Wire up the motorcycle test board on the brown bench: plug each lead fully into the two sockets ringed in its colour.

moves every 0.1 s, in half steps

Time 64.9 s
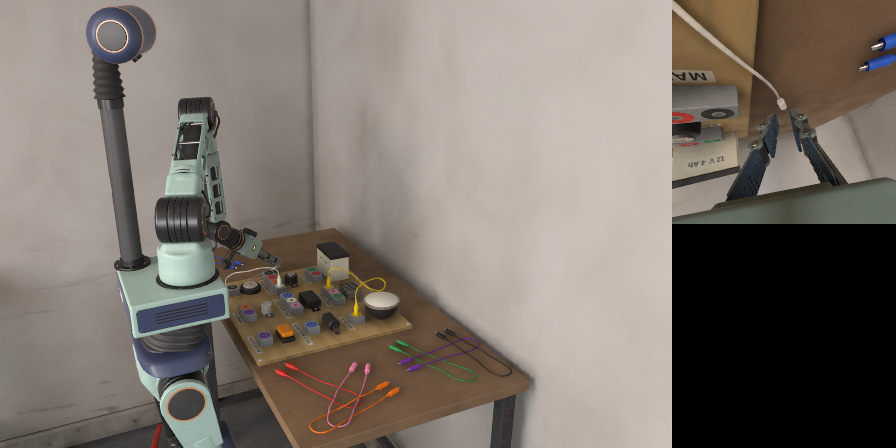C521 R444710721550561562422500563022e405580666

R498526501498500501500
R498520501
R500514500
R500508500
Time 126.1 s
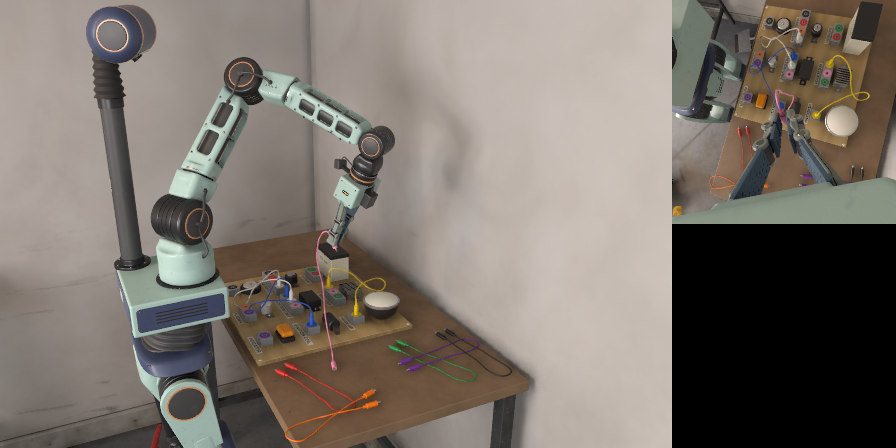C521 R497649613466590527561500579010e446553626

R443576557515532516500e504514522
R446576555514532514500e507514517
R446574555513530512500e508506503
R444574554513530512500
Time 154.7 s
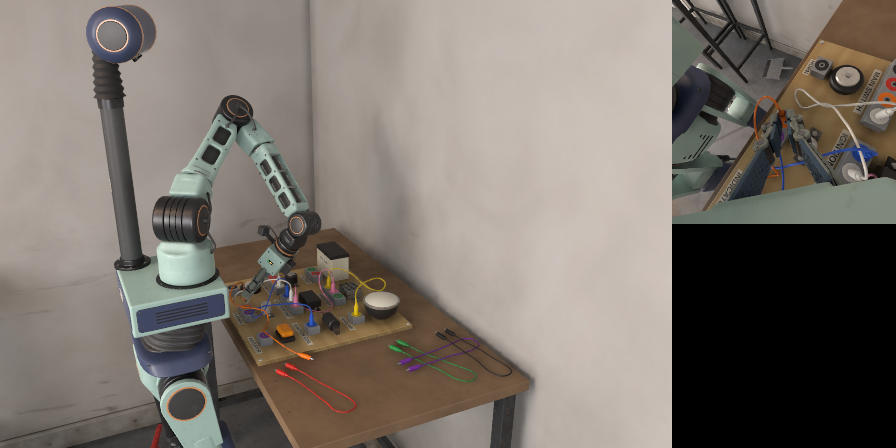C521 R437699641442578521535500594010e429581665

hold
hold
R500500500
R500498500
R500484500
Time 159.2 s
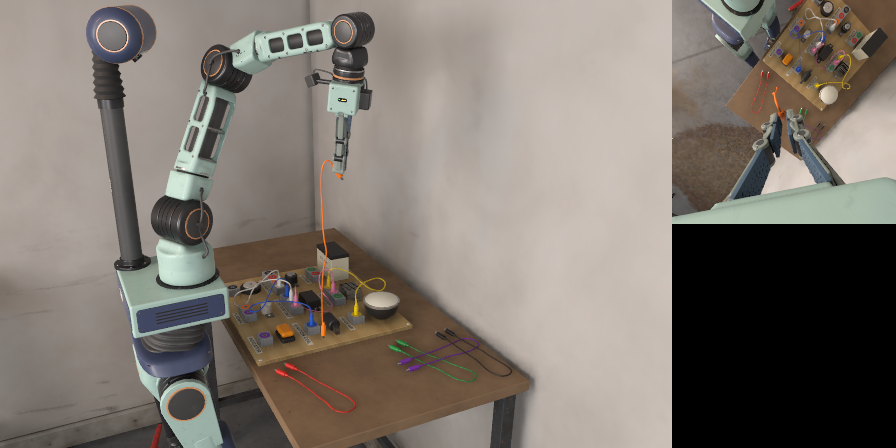C521 R501592576489599512519490598010e437544613

R500586500498496511500
R496584506499498513500
R488584513499498513500
R471582531499498513500
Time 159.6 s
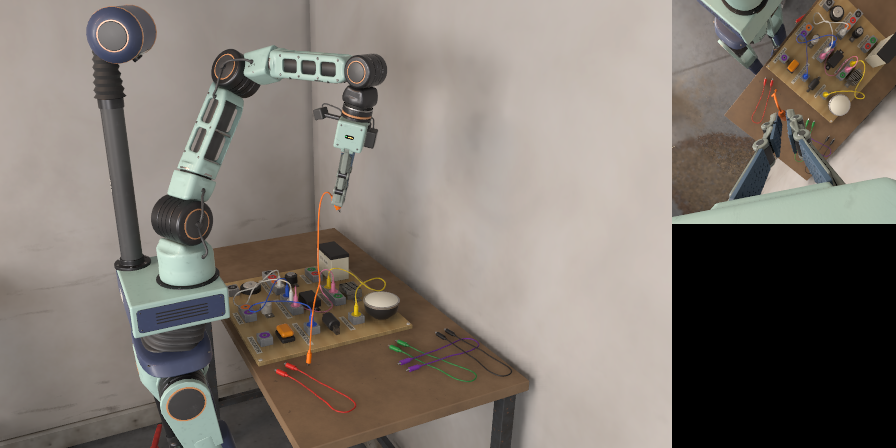C521 R500611577479597511517492598010e442548618

R454578548498498511500
R443572559498498511500
R438570561498498511500
R438568561499498513500
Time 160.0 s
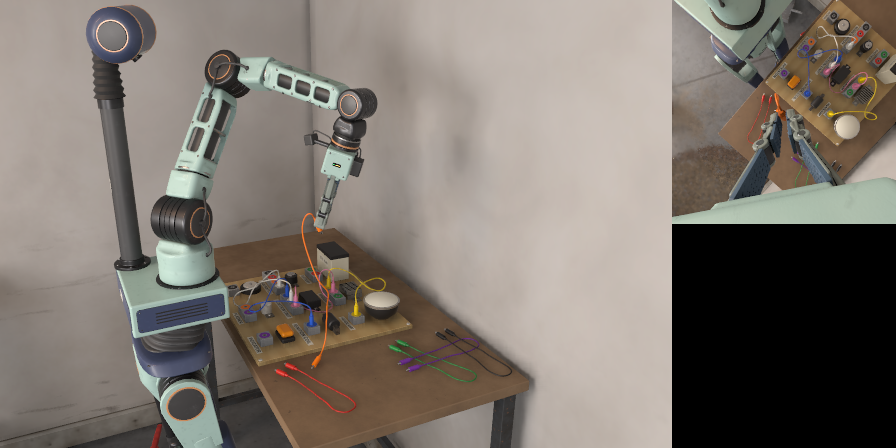C521 R489627589471595510516495599010e435549627

R440568562501498513500
R440568562500498511500
R440566562500498511500
R440568562500498511500
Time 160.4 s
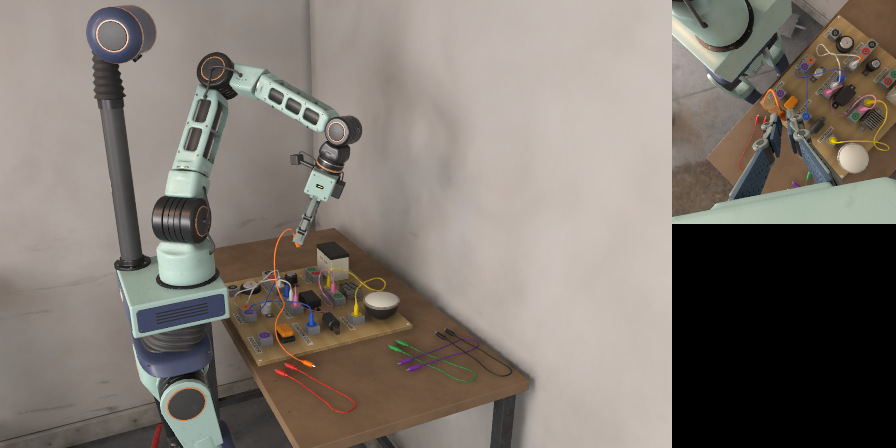C521 R476643602462592509515497599010e428551635

R440568562500498511500e479522540
R440568562500498511500e481524540
R439568563502498512500e484524536
R442566559502500510500
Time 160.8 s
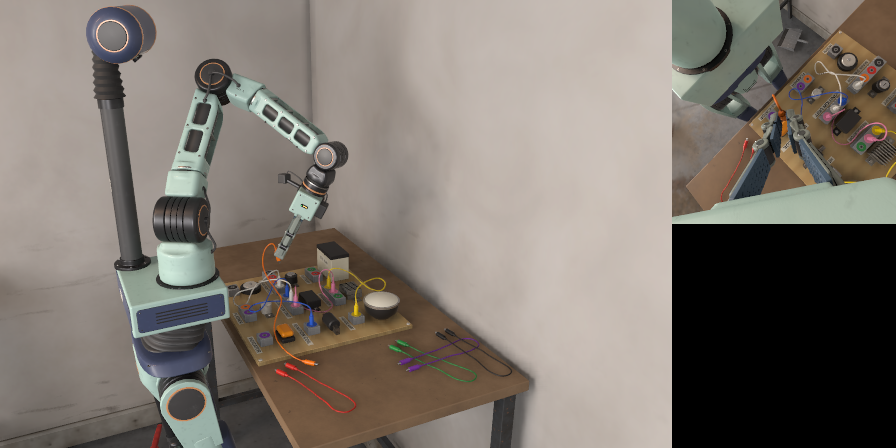C521 R463658616454588508513498599010e424556644

R440568560500500511500
R438568561500498511500
R440568562502498510500
R443572559502498510500e497540542
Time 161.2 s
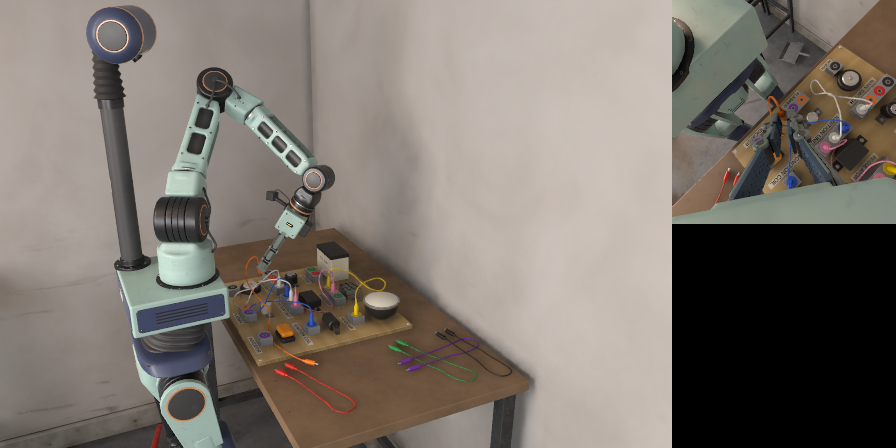C521 R449673630446584507512500599010e421563651

R446574555502498510500e500548545
R454576548502498510500e508552542
R463574538501500508500e515554537
R481562522502500506500e519548531
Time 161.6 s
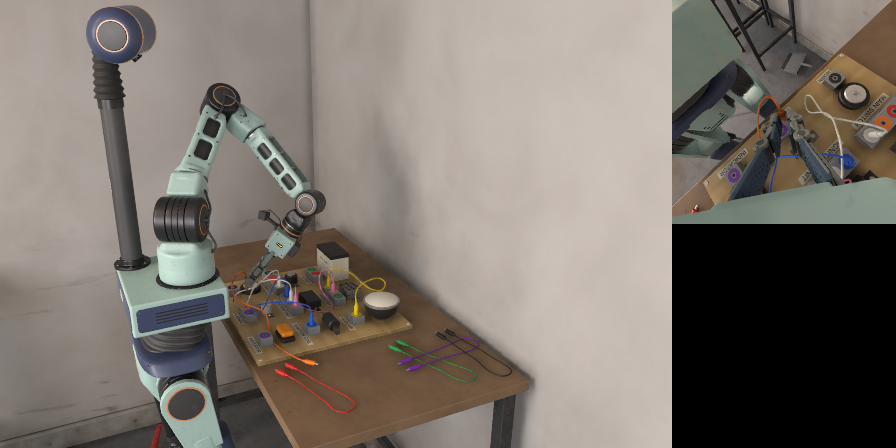C521 R439690640439579506510501599010e423574661

R491550510
R498534505
R501518502
R500508500500498500500
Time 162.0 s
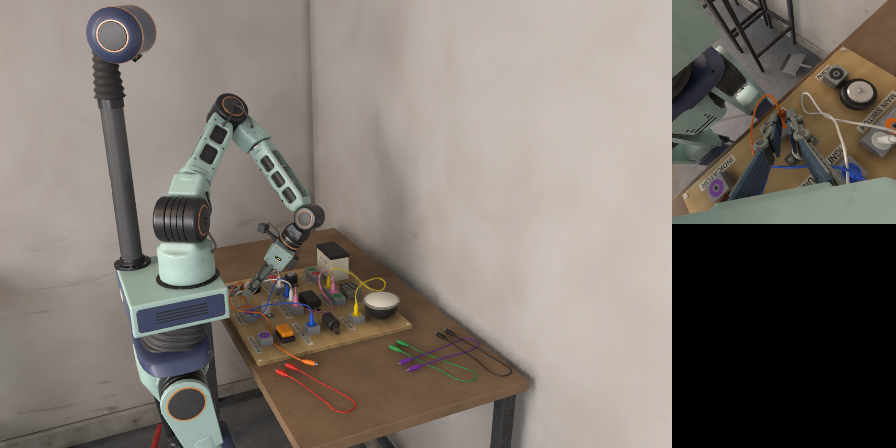C521 R437698642439579506510500599010e426580665

hold
hold
hold
R502504499
R501510497
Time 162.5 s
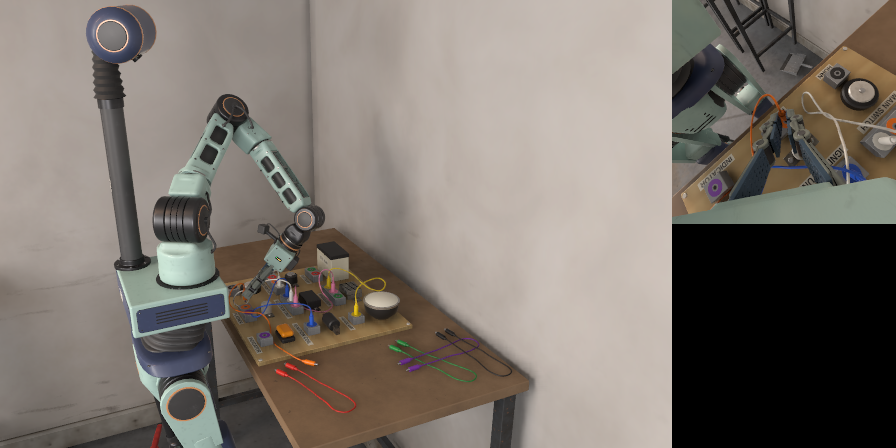C521 R438699642438579506509500600010e426581665

R499512498
R500512500
R501512502
R500512500
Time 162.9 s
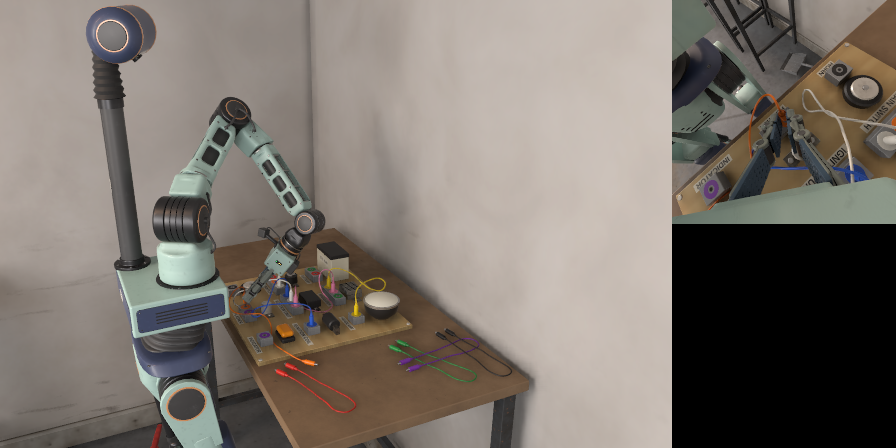C521 R437702642438578506509500600010e427583666

R502516499
R502518499501500497500
R500520500
R500522500
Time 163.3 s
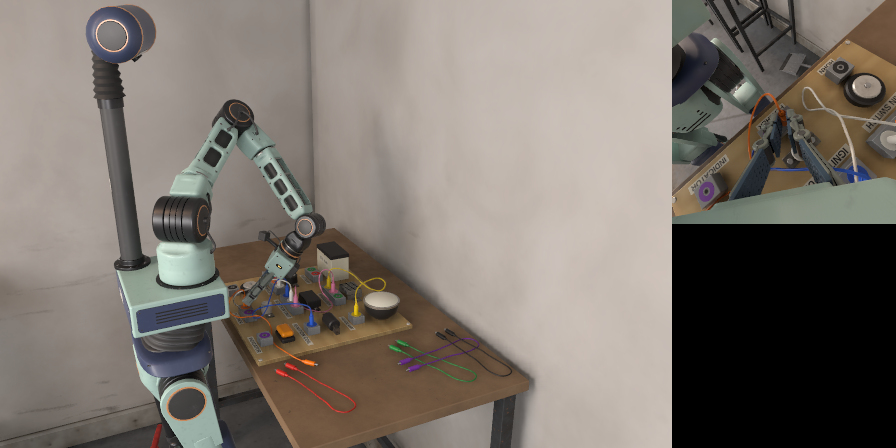C521 R437704642438578507509499600010e429585667

hold
R503516501
hold
hold
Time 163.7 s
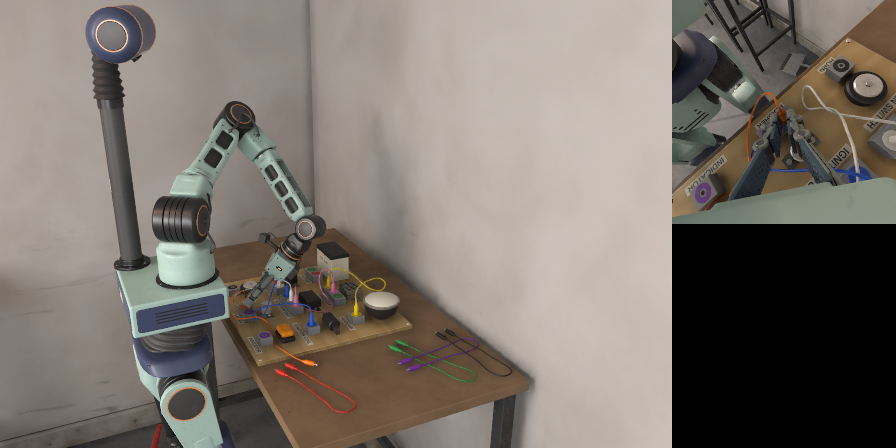C521 R437705642438578506509499600010e430586667

R502504499
R502496499e487496501
hold
R502494499
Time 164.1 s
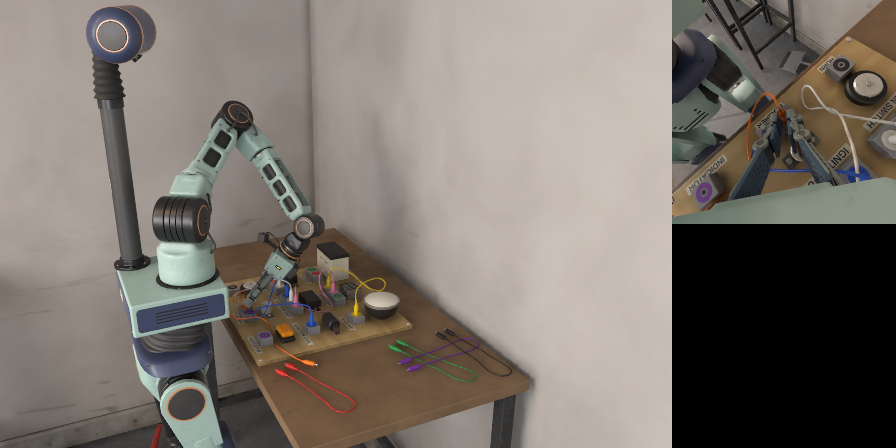C521 R437705642439579506509499600010e428585667

hold
hold
R502496499499500503511
hold
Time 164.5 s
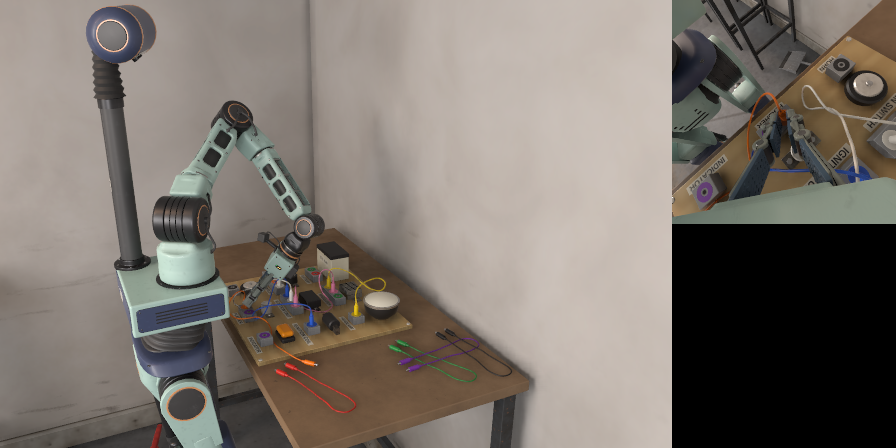C521 R438704642439579506509500600014e428585667

R502496499500500500500
hold
R502498499
R504492500
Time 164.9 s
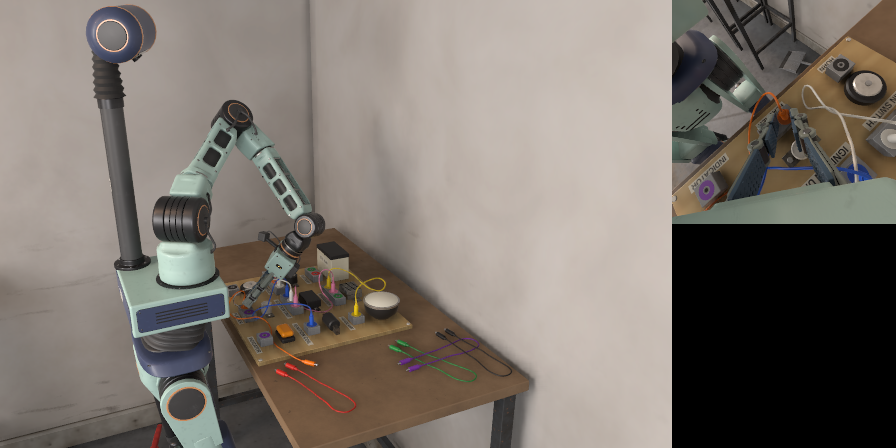C521 R438704642439579506509500600021e428585667

R508474499
R513448499
R514426499500500496500e467442470
R514410497499500487500e437424458
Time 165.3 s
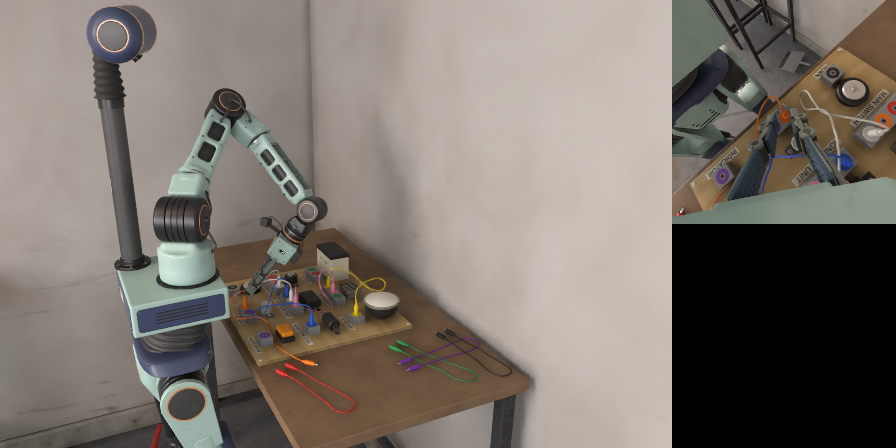C521 R441691641441581506510499600021e424577663

R510408498498500477500e410412445
R506420500497500469500e392416433
R504442499495500465500e386436433
R502462499494500464500e386460439
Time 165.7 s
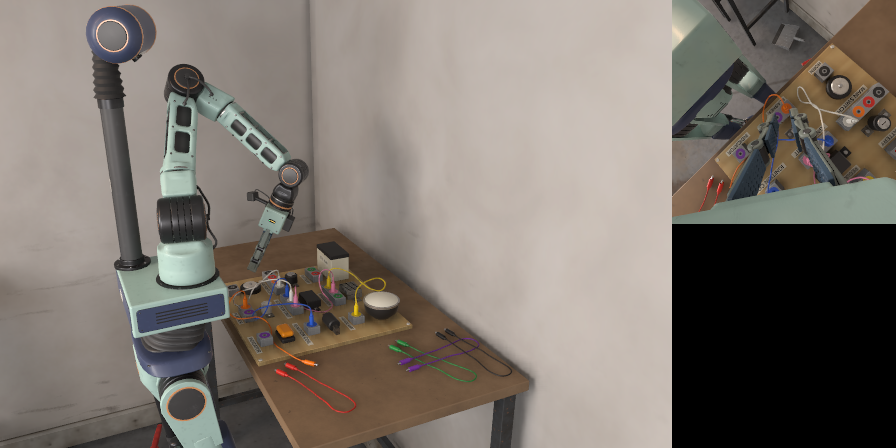C521 R442675641462593505510499599021e402559649

R500478500495500465500e391480450
R498490501497500469500e405500464
R498498501497498475500
R498500501499498486500
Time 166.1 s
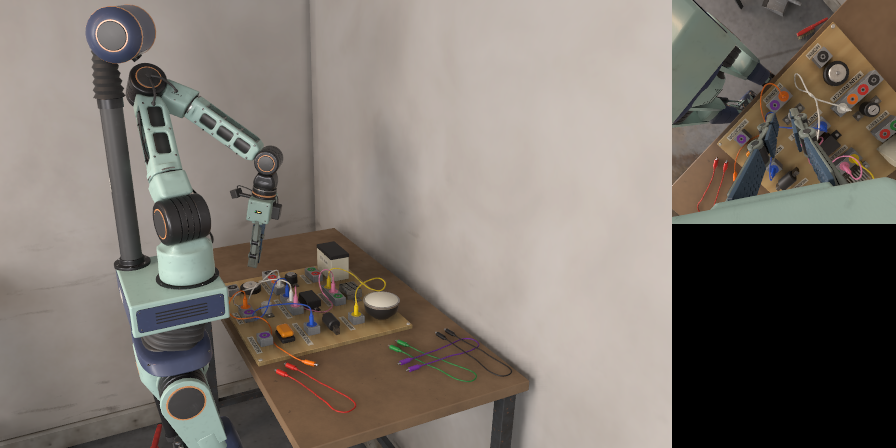C521 R442673641482598502509499600021e381557640

R500500500500500494500
hold
hold
hold
B496500500
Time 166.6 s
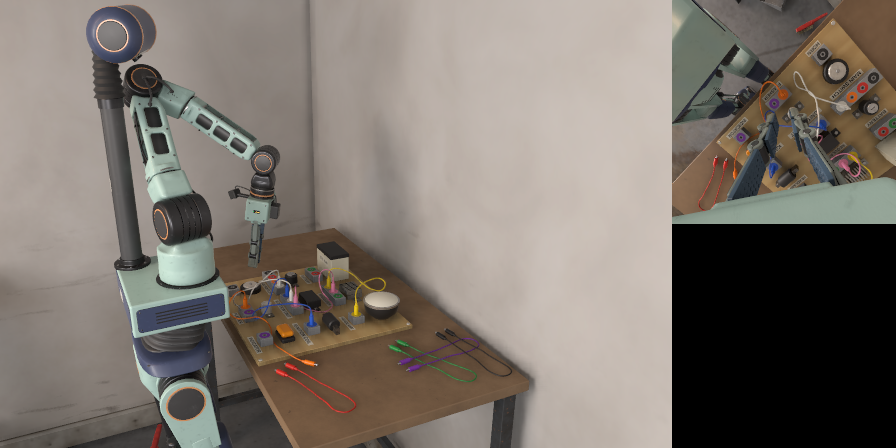C521 R442673641484599502510499600021e378558640

B484498498
B469496497
B461496497
B464496497
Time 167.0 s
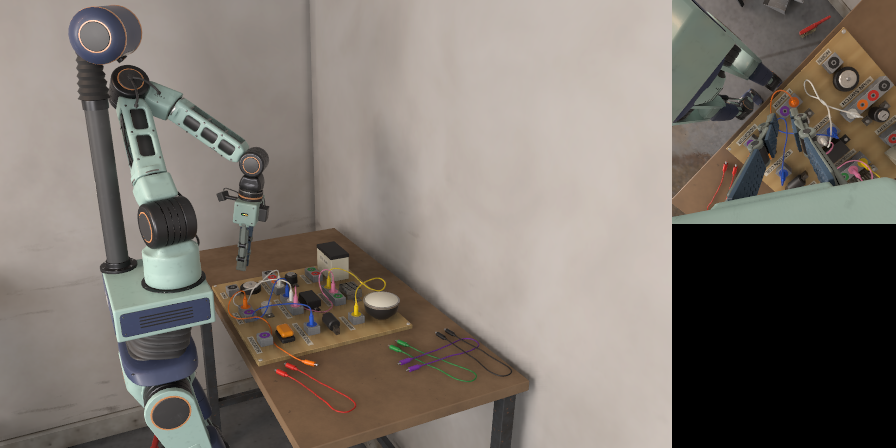C521 R433673635484599502510499599021e369558634

B476497498
hold
hold
hold
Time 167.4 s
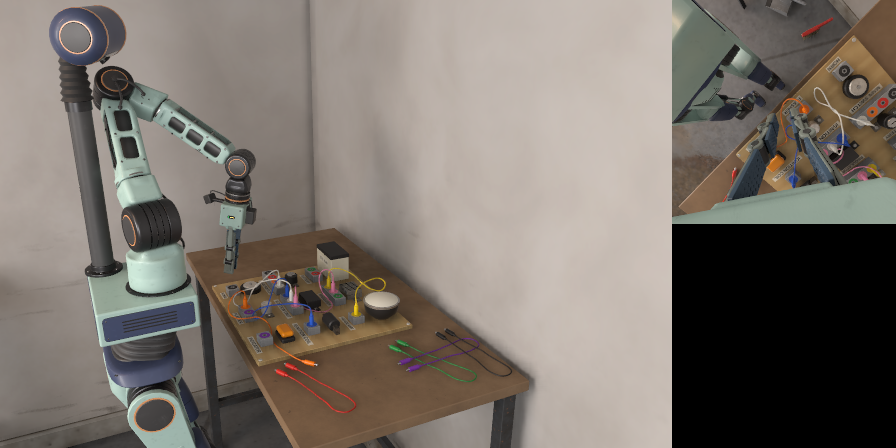C521 R428673632484599503511499599021e364558631

hold
hold
hold
R503500501
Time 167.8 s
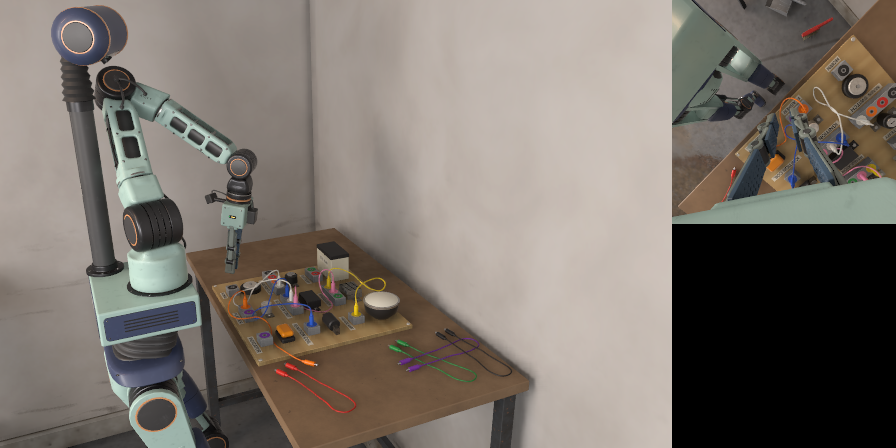C521 R428673632484599503511499599021e364558631

R506500504499502498500
R515500505499506492500
R522498502499512486500
R538498494496516480500
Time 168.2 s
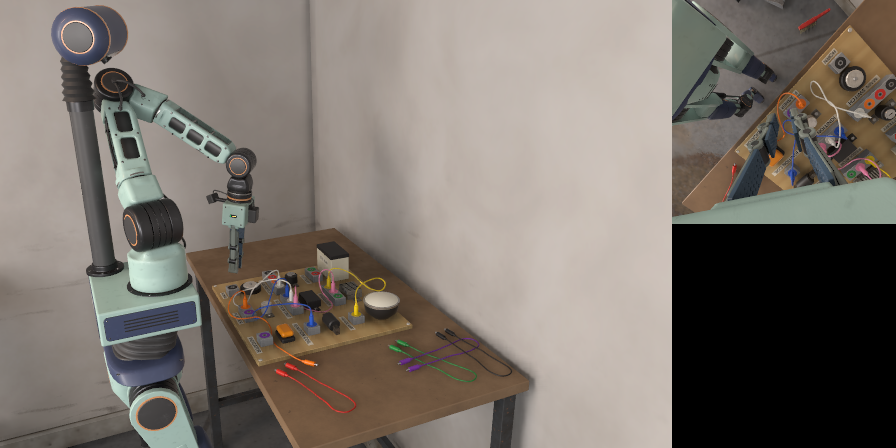C521 R431673632489599502515499599021e362560632

R556500485495516476512
R573500474495518476500
R586498467496518478500
R591498463494518479500
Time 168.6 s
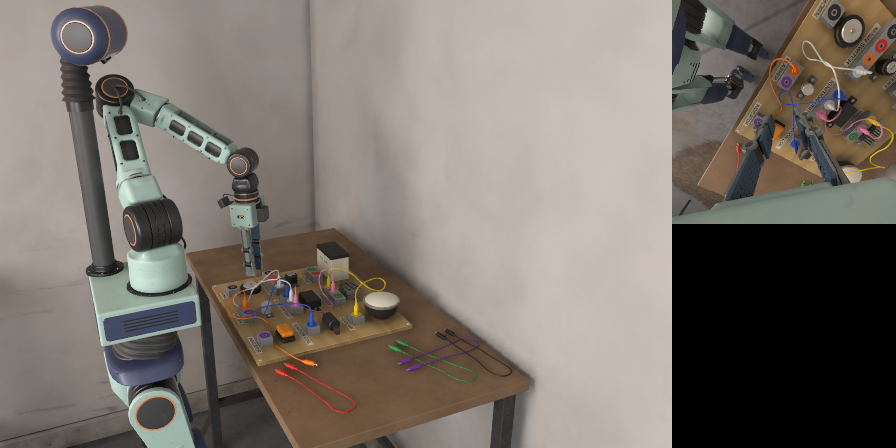C521 R446673627506600499528499596033e363564637

R589500463491518478500
R589500463491518476500
R586500462491518476500
R584500457489518476500
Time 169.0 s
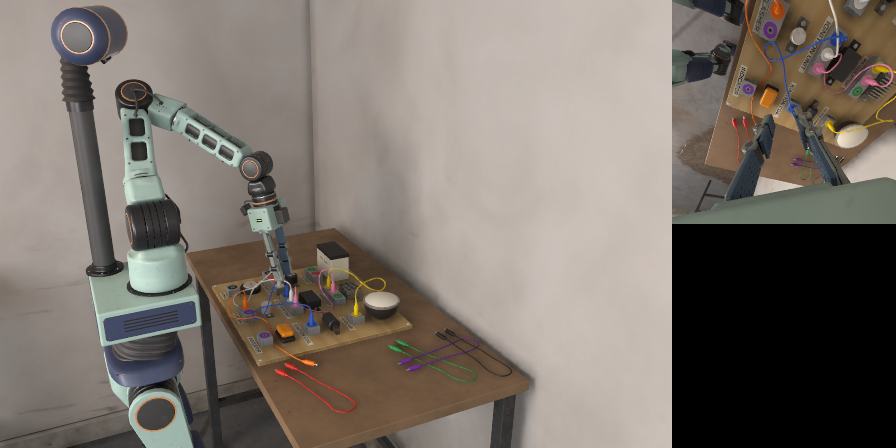C521 R465673619522597491541499591033e372569646

R577504455489516478500
R570514453489516478500
R566528449488518479500
R557548443488518479500
